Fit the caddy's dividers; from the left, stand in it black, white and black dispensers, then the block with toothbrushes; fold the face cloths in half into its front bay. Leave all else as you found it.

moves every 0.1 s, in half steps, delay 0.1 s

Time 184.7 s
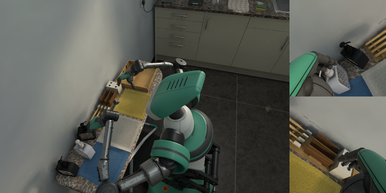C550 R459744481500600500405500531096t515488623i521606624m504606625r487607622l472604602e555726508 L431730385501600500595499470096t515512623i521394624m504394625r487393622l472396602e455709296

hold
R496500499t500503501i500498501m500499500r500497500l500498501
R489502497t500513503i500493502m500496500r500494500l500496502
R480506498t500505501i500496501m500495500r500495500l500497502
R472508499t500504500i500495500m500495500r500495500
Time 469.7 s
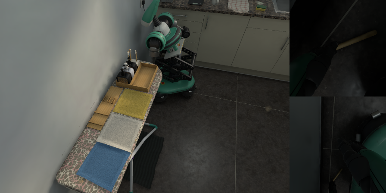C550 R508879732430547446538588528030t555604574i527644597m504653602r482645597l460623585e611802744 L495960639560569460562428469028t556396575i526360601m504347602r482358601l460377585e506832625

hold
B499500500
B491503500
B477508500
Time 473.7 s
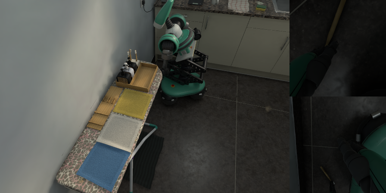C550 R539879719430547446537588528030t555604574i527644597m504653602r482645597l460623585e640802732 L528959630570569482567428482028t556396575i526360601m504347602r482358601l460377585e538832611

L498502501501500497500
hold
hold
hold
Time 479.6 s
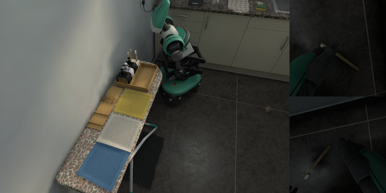C550 R507937675528549418470586541030t555604574i527644597m504653602r482645597l460623585e544831743 L510936645477547585503413549028t556396575i526360601m504347602r482358601l460377585e581831606

B511490551
B508492540
B505494528
B502497514
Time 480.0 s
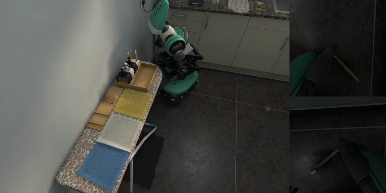C550 R503937666539549422464586537030t555604574i527644597m504653602r482645597l460623585e532831740 L511936637465547581496413548028t556396575i526360601m504347602r482358601l460377585e586831608

hold
hold
hold
R500508500500502500500 L501506502
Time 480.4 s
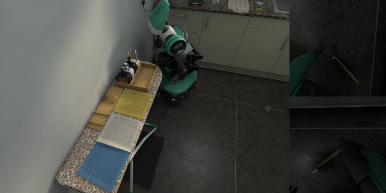C550 R503937665540549423463586536030t555604574i527644597m504653602r482645597l460623585e532831739 L511936636464547581495413548028t556396575i526360601m504347602r482358601l460377585e586831609

R501516497500504500500 L500512506
R498522494499504498500 L497518511
R496526495497506499500 L496520512e476506497
R497530492498508501500 L496524512e472506492
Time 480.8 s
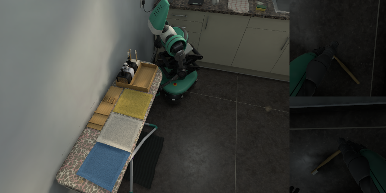C550 R503940665539549422465586537030t555604574i527644597m504653602r482645597l460623585e531832737 L511939638464547581495413548028t556396575i526360601m504347602r482358601l460377585e584832609

R497532492500508500500 L495526510e468506498
R496534493500508500500 L496526512e466506507
R496534495500508500500 L494526513500498500500
R499532496 L496528512
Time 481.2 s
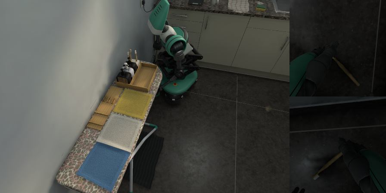C550 R502947663534548419467587537030t555604574i527644597m504653602r482645597l460623585e527833727 L509945641464546581495412548028t556396575i526360601m504347602r482358601l460377585e576833610

R501530497 L497528509
R499524498 L498528507
R500518500500500500500 L499526503
R500510500 L500520500
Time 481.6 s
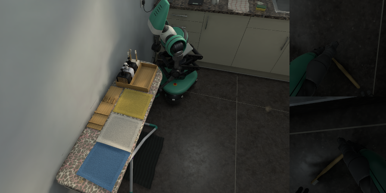C550 R502952663533548418468587538030t555604574i527644597m504653602r482645597l460623585e523834721 L509950642463546581495412548028t556396575i526360601m504347602r482358601l460377585e570834612

L500514500
L500508500
hold
hold
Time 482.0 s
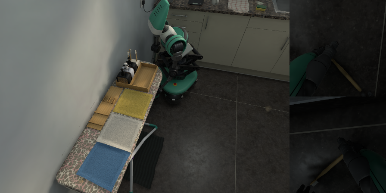C550 R502954663533548418468587538030t555604574i527644597m504653602r482645597l460623585e522833718 L509953642463546581495412548028t556396575i526360601m504347602r482358601l460377585e564834614

hold
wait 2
L501500497
hold
L499500498
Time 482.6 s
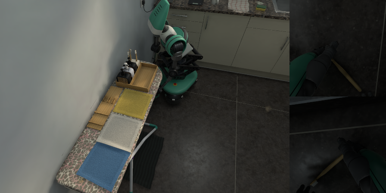C550 R502954663533548418468587538030t555604574i527644597m504653602r482645597l460623585e522833718 L509953642463547581495413548028t556396575i526360601m504347602r482358601l460377585e563834614

hold
hold
R500500500 L500500500
R499500498
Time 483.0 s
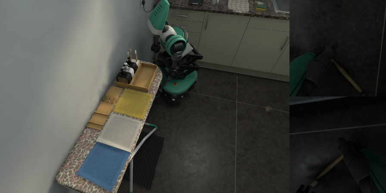C550 R502954663533548418468587538030t555604574i527644597m504653602r482645597l460623585e522833718 L509953642463547581495413548028t556396575i526360601m504347602r482358601l460377585e563834614

R499502498 L498502501
R499502498 L496502501
R499502496 L496502501
R499502496 L498502501
